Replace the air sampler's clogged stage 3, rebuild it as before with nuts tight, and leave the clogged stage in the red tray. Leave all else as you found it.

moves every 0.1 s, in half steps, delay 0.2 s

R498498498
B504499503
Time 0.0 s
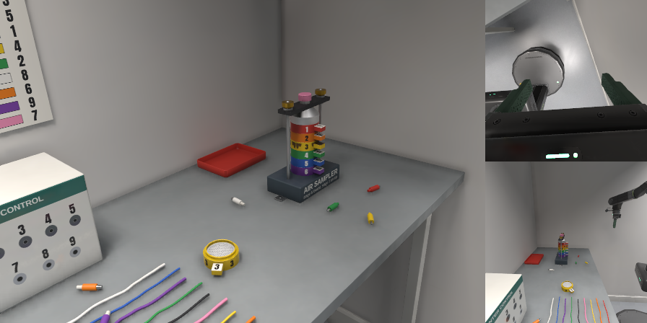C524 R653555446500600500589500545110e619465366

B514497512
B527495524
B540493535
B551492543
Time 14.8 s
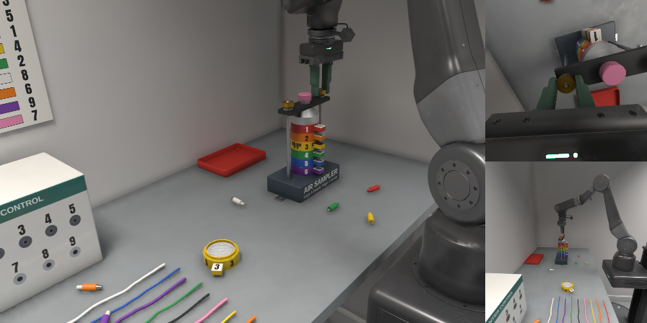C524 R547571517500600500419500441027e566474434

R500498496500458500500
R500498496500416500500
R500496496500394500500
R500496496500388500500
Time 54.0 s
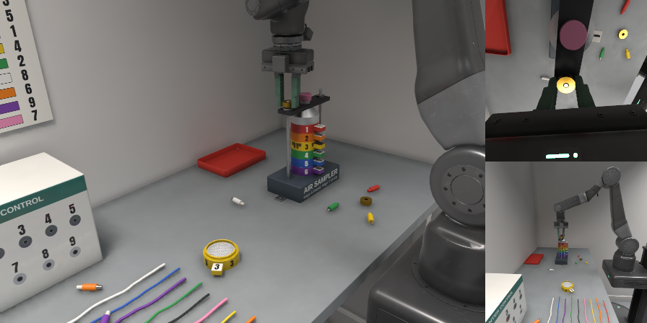C524 R524570492500600500594500466027e561469419

R500492500500388500500
R500492500500388500500
R500492500500388500500
R500492500500388500500
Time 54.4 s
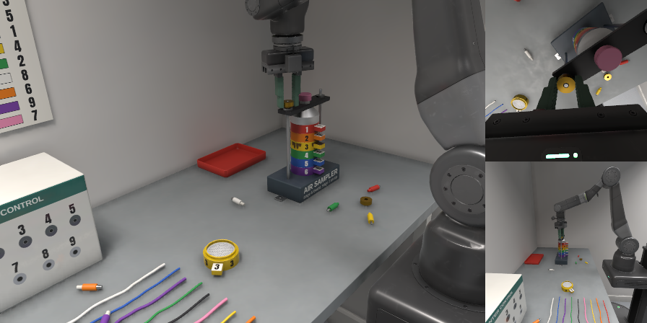C524 R524570492500600500588500547027e561469419

R498492500500388500500
R498492500500388500500
R498492500500388502500
R498492500500388502500
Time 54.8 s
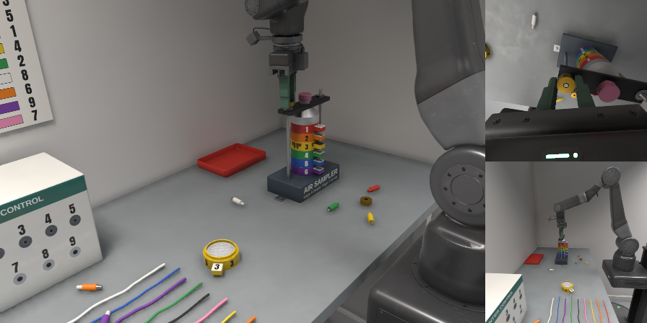C524 R524570492501600500525500597027e561469419

R498492500500388502500
R498492500500388502500
R498492498500388502500
R498492498500388500500
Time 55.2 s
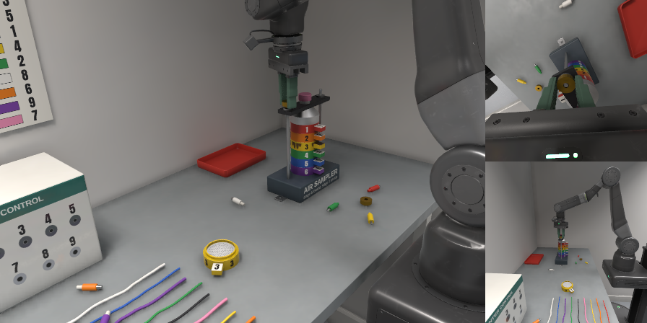C524 R524570492501600500445500583027e561469419

R498492498500388500500
R498492498500388500500
R498492498500388500500
R500492498500388500500
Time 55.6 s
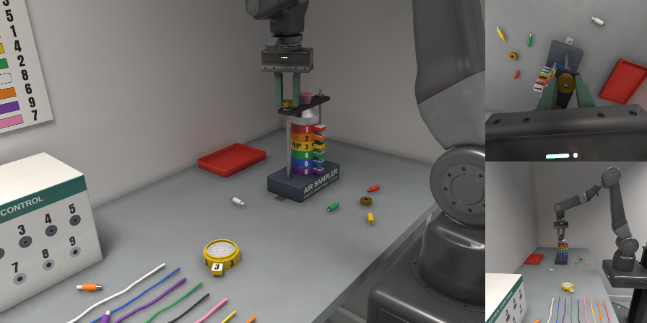C524 R524570492500600500401500515027e561469419

R500492498500412500500
R500492498500458500500
hold
R500492498500498500500
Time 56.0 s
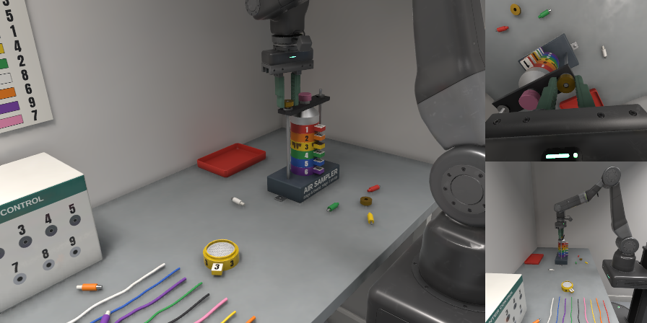C524 R524570492500600501410500457027e562469419

hold
hold
R500492498500502500511
hold
hold
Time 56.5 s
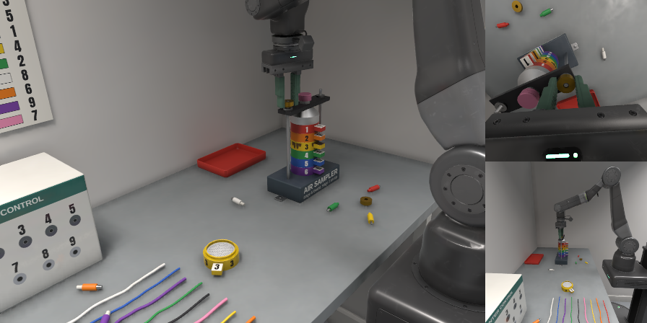C524 R524570492500600501410500456027e562469419

hold
hold
hold
R500502498500524500500
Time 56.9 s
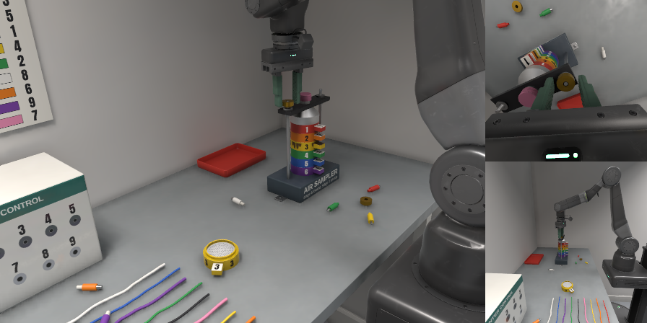C524 R524569492500600501410500456038e562468419

R500500498500568500500
R502500498500600500500
R502500498500610500500
R502500498500612500500
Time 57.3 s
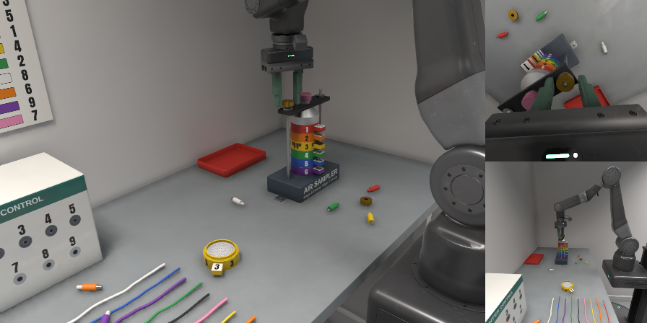C524 R523569492500600501401500488038e561469419

R500498498500612500500
R500498498500612500500
R500500496500612500500
R502500498500612500500
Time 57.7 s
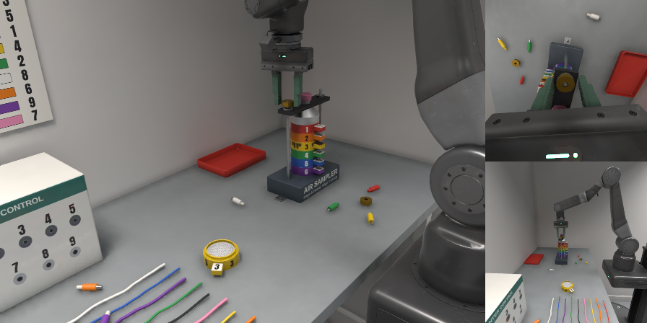C524 R524569492501600500424500565038e561469419

R502498498500612500500
R500498498500612500500
R500500498500612500500
R500500498500612500500
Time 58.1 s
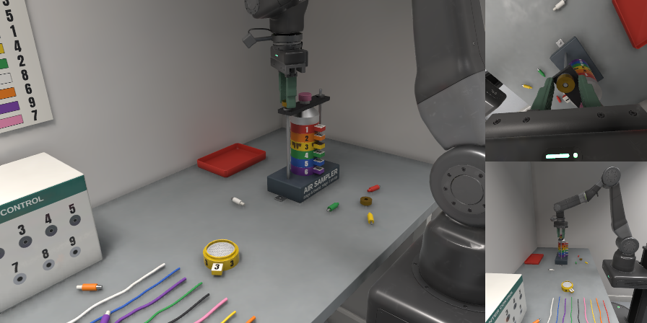C524 R524570492500600500487500599038e561469419

R502500498500612500500
R502498498500612500500
R500498498500612500500
R500498498500612500500
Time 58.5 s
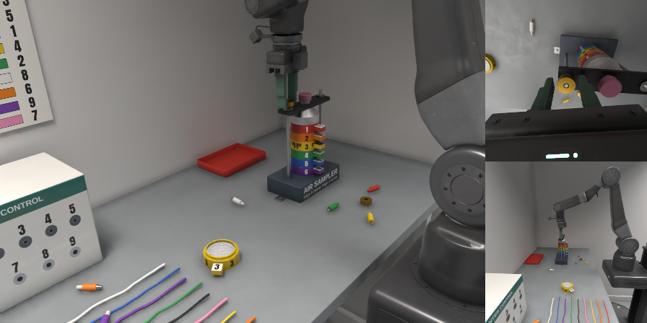C524 R524570492500600499573500569038e561469419

R500500498500610500500
R502500498500610500500
R502500498500612500500
R500498498500612500500
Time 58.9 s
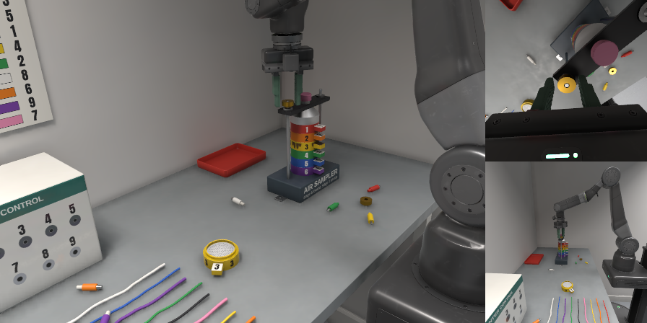C524 R523570492500600499600500493038e561469419

R500498498500612500500
R500498498500612500500
R502500498500612500500
R502500498500612500500
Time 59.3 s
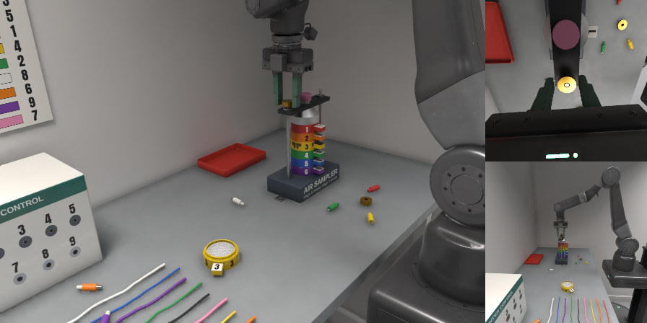C524 R523570492500600499562500421038e561469419

R500498498500612500500
R500498498500612500500
R500498498500612500500
R502500498500586500500
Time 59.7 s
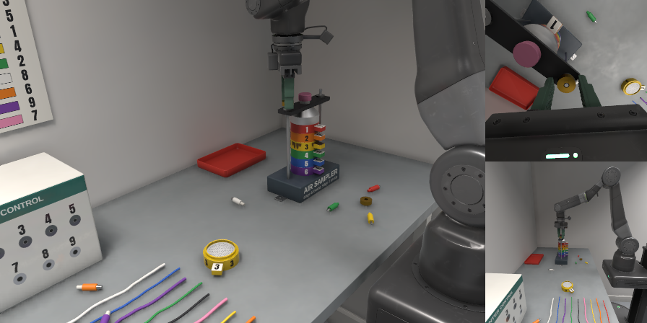C524 R523570492499600500483500401038e561469419

R502498498500542500500
hold
R500498498
hold
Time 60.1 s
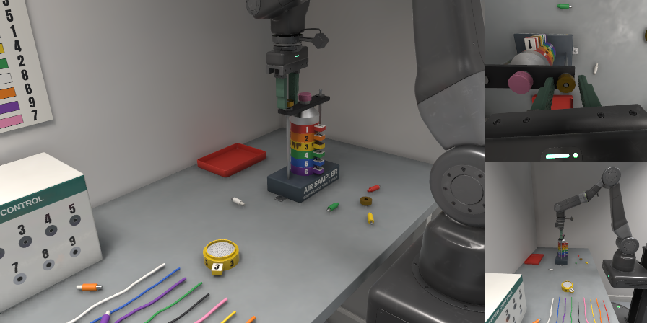C524 R524570492499600500438499422038e562469419

hold
R500500498500500500462
hold
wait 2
R502498498500492500500
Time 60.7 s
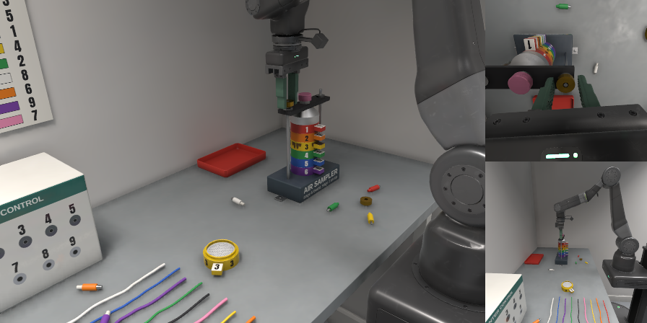C524 R523570492499600500438499422027e561469419

R502498498500454500500
R500498498500412500500
R500496498502392500500
R502496498502390500500
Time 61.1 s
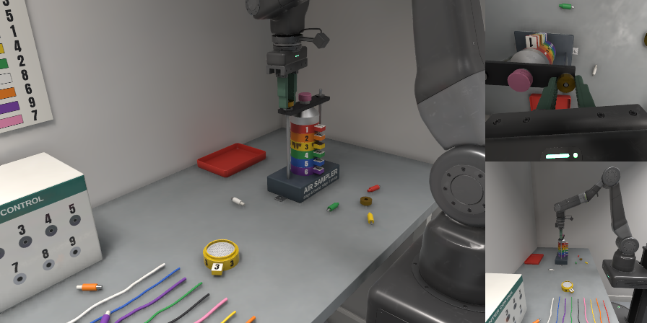C524 R523570492499600500458499409027e561469419

R502496498500388500500
R502496498500388500500
R502494500500388500500
R502494500500388500500
